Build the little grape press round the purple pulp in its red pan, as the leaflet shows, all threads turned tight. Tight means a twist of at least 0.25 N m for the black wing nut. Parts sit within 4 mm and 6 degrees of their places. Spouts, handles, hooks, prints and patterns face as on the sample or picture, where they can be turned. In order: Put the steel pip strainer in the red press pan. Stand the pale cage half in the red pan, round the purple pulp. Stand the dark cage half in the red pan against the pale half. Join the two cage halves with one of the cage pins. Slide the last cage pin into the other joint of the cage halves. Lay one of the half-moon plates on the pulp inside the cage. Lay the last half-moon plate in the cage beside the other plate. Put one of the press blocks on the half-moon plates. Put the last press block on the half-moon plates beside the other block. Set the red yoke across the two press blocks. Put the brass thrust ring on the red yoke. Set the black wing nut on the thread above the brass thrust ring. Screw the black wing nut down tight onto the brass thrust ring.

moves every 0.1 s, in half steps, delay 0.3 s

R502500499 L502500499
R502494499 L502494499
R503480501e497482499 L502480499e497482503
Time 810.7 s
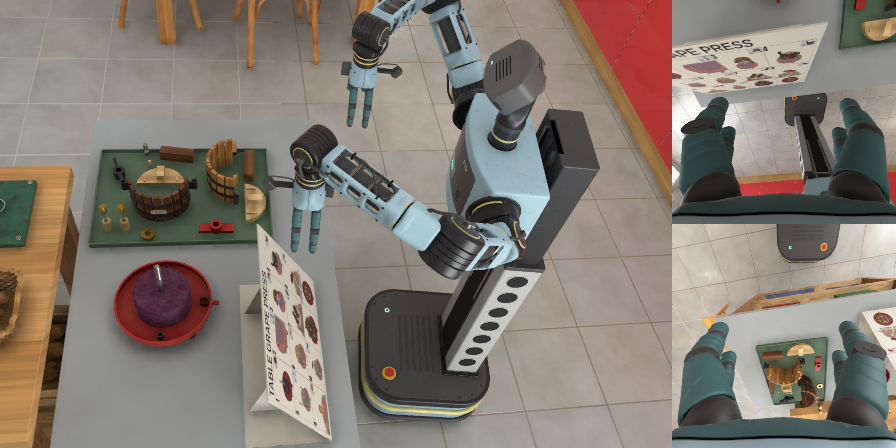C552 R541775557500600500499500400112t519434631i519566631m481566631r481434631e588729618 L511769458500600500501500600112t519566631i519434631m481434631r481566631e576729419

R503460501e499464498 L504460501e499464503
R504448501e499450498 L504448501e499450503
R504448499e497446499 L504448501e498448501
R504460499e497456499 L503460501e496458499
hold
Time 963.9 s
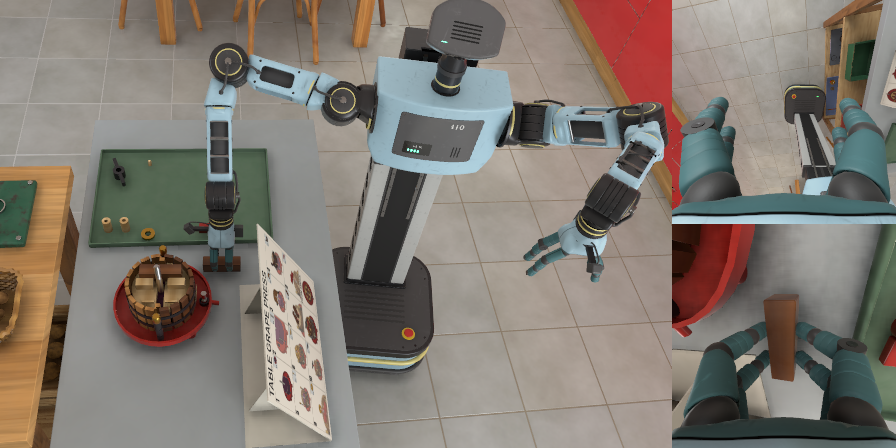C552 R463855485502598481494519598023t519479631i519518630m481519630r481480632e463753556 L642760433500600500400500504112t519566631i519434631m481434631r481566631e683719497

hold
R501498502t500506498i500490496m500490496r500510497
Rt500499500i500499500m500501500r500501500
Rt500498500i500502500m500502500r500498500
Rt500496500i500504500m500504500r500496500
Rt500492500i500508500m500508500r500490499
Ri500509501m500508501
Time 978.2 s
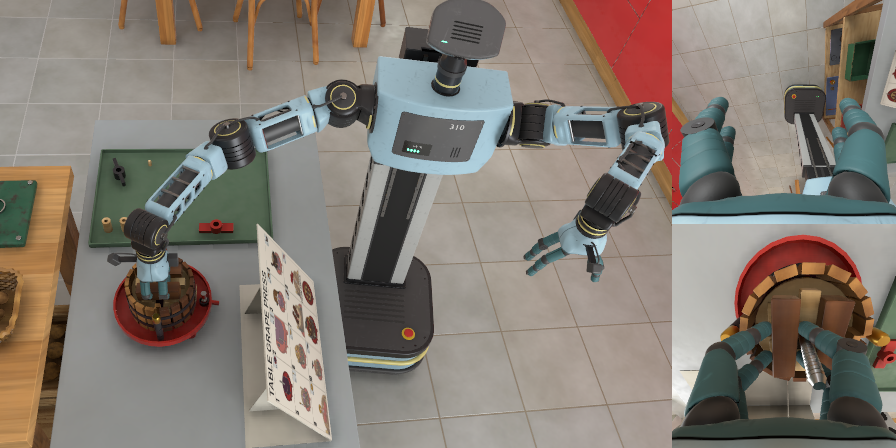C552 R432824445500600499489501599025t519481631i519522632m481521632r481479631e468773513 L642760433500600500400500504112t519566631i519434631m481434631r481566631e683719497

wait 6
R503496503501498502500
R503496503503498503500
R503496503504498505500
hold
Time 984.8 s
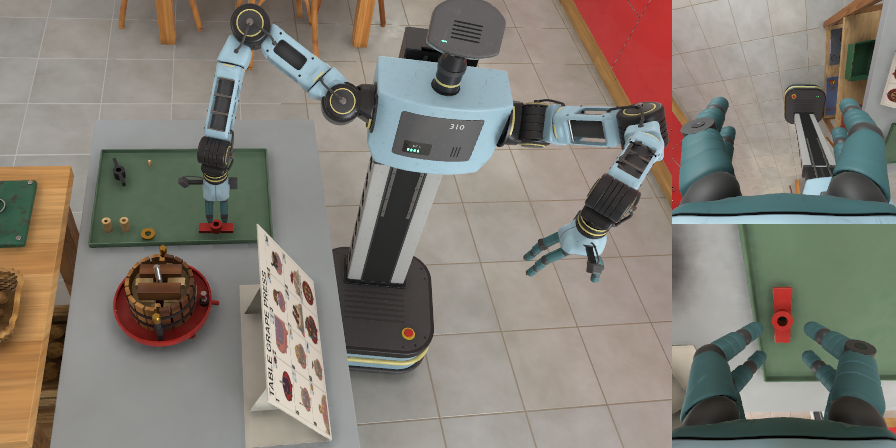C552 R457841516500600500489500599041t519471631i519528631m481529631r481471631e474737573 L642760433500600500400500504112t519566631i519434631m481434631r481566631e683719497

hold
hold
R500500500
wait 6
R499518498t500501500i500498500m500498500r500503499
R497538497500502500500t500505499i500491498m500491498r500510498
R494564496t500501500i500497500m500497500r500503500
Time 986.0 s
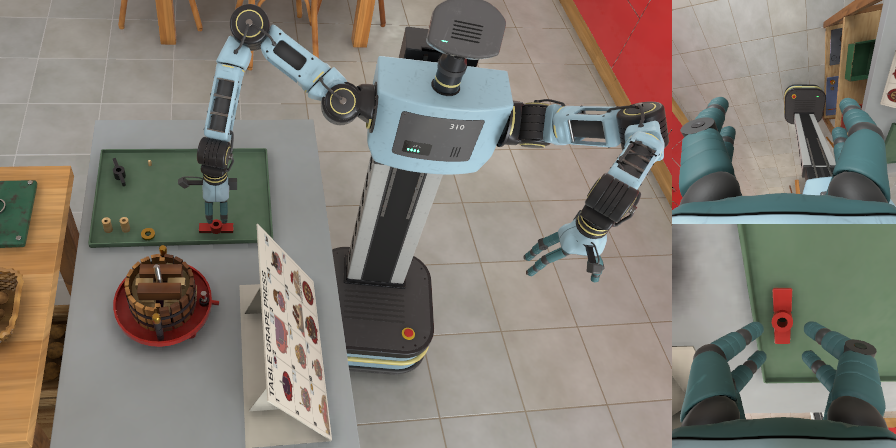C552 R457841516500600500489500599041t519471631i519528631m481529631r481471631e474737573 L642760433500600500400500504112t519566631i519434631m481434631r481566631e683719497

R495578498t500506499i500490498m500491498r500510498
R496574499500502500500t500501500i500499500m500499500r500501500
R498558501t500505499i500492498m500492498r500508498
R501534502t500498501i500505501m500504501r500495501
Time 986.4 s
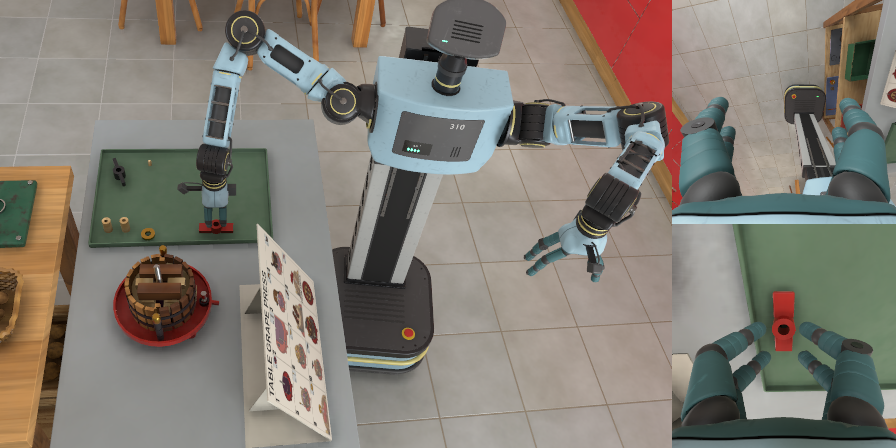C552 R456848515500600500490500599034t519474630i519524630m481524630r481476630e471739570 L642760433500600500400500504112t519566631i519434631m481434631r481566631e683719497

hold
Ri500507502m500506502r500493502
Ri500503501
Rm500501501r500499501
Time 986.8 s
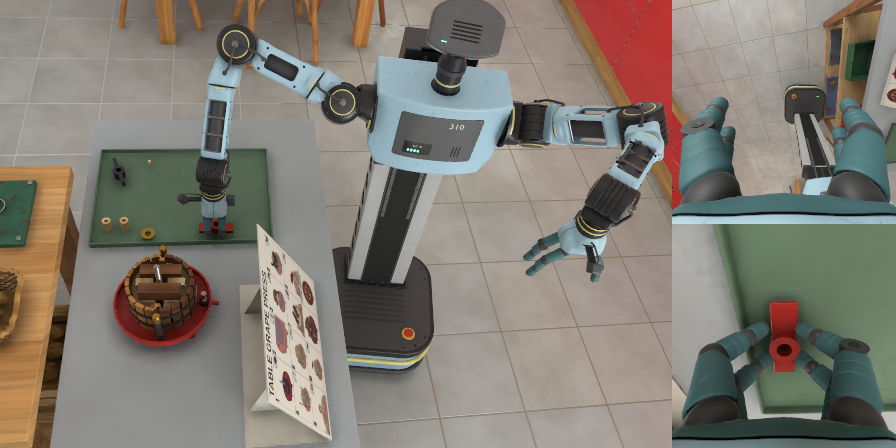C552 R456857515501600500491500600031t519475630i519523630m481523630r481477630e467744564 L642760433500600500400500504112t519566631i519434631m481434631r481566631e683719497

hold
Rt500505500i500495500m500495500r500505500
Rr500506500
Ri500495500m500495500r500506500
Rt500504500i500495500m500495500r500506500
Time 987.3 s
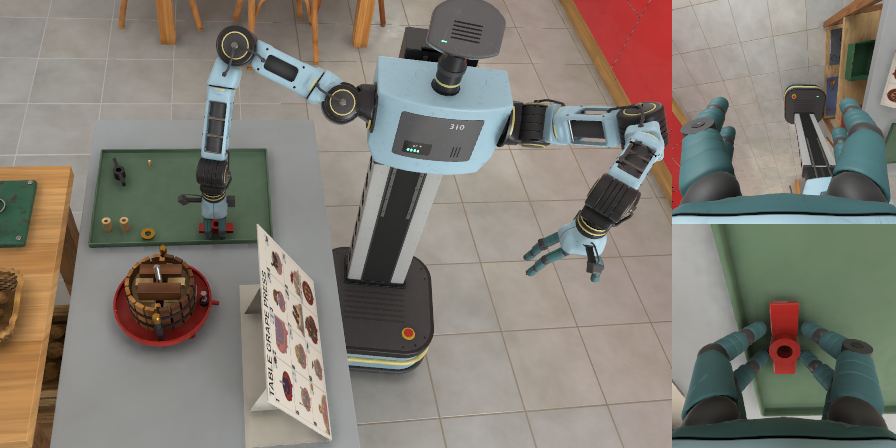C552 R455857515500600500491500600034t519475631i519525631m481525631r481475631e467744564 L642760433500600500400500504112t519566631i519434631m481434631r481566631e683719497

Rt500504500i500499500m500499500r500506500
Rt499500500m500498499r500502499
Rt500504498i500491497m500490497r500509496
Rt500509497i500483494m500482494r500516494
Rt500512496i500479492m500478492r500521492
Rm500480492
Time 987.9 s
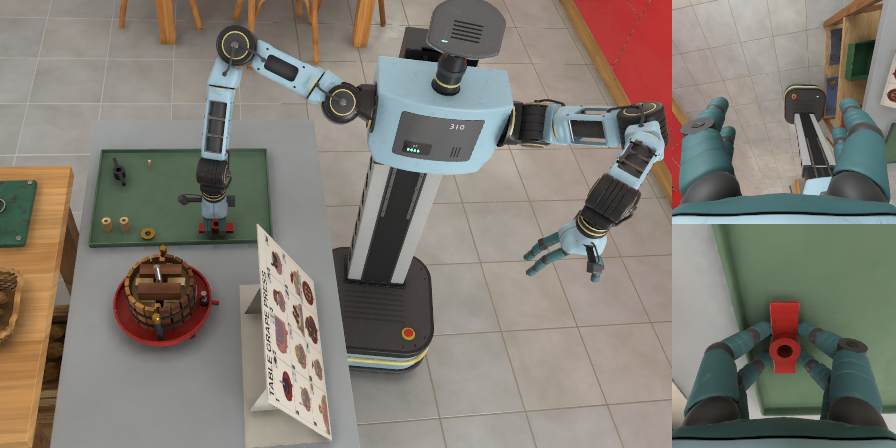C552 R455857515500600500491500600024t518480631i519521631m481521631r481481631e467744564 L642760433500600500400500504112t519566631i519434631m481434631r481566631e683719497

hold
Rt500511496r500520492
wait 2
R501484502
R502466499500502500500e509490520
R504438486498510501500e516482526
R508412468500522500500e516482526
R512398438500538500500e508488512
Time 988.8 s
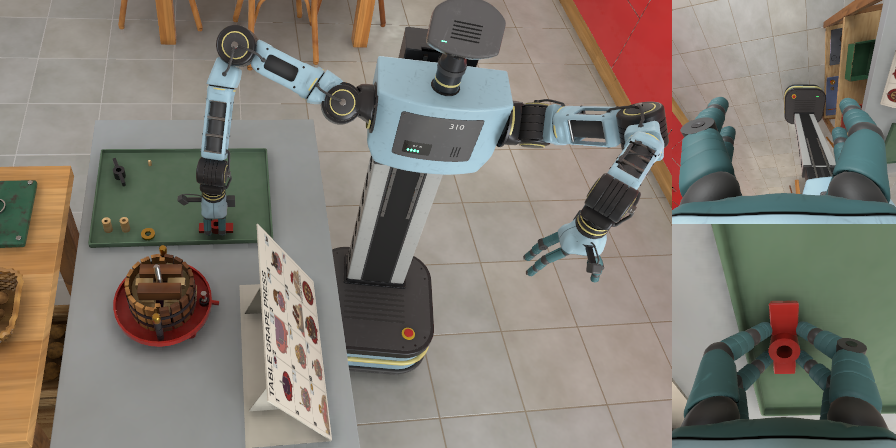C552 R455856515500600500491500600023t518481630i519520631m481520631r481481631e468743565 L642760433500600500400500504112t519566631i519434631m481434631r481566631e683719497

R513394412500552500500e497502492
R512402392500564500500e484520472
R510408380500572500500
R503412378500578500500
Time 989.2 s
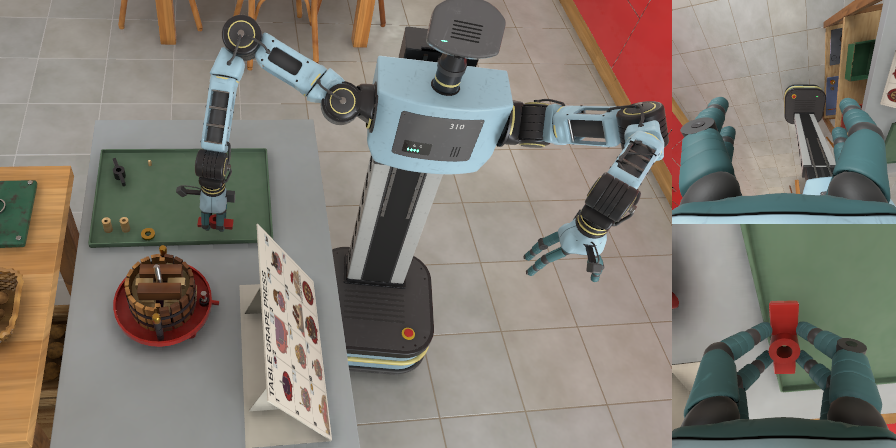C552 R456841507500600500508500600023t518481630i519520631m481520631r481481631e469741567 L642760434500600500400500503112t519566631i519434631m481434631r481566631e683719497

R493412379500580500500
R480410384498580501500
R469410388498580501500
R453410392498580501500
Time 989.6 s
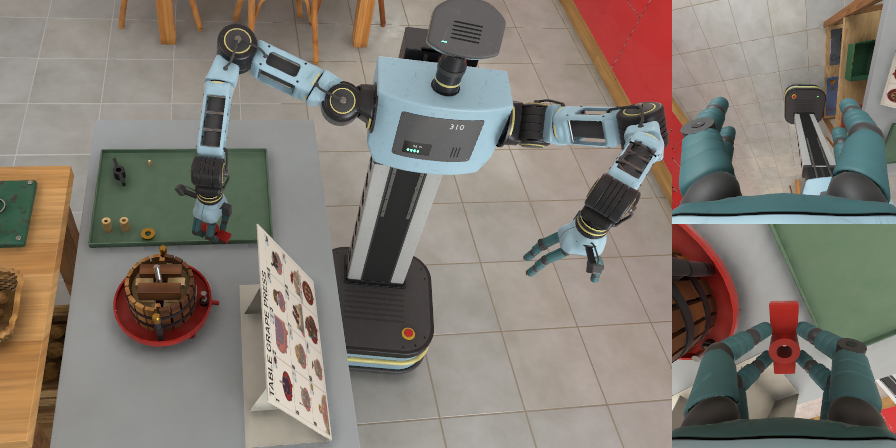C552 R456827488500600501547499588023t518481630i519520631m481520631r481481631e465746559 L642760433500600500400500504112t519566631i519434631m481434631r481566631e683719497

R442412396498580501500
R429414402498580501500
R418420408498578501500
R417438417500574500500
